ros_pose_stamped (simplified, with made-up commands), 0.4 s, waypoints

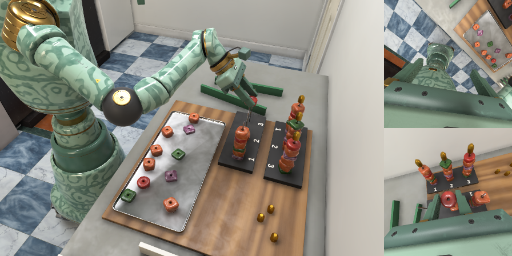R 630 -350 1016, 61 -34 -71, -50 -87 -1, 35. L 342 -67 1237, 0 0 -100, 0 -100 0, 110. Base. Camera 340 -984 1539, 12 71 -69, 98 -17 0
right_pose: {position: {x: 0.6298, y: -0.3495, z: 1.0160}, orientation: {x: 0.893, y: -0.240, z: 0.369, w: 0.092}}
right_gripper: {position: 0.0353}
left_pose: {position: {x: 0.3424, y: -0.0670, z: 1.2372}, orientation: {x: 1.000, y: 0.000, z: -0.002, w: 0.000}}
left_gripper: {position: 0.1100}
base: {forward: 0.0000, left: 0.0000, turn_left: 0.000}

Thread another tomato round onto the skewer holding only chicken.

right_pose: {position: {x: 0.6292, y: -0.3495, z: 0.9840}, orientation: {x: 0.893, y: -0.240, z: 0.369, w: 0.092}}
right_gripper: {position: 0.0335}
left_pose: {position: {x: 0.3422, y: -0.0669, z: 1.2372}, orientation: {x: 1.000, y: 0.000, z: -0.002, w: 0.000}}
base: {forward: 0.0001, left: 0.0001, turn_left: 0.000}
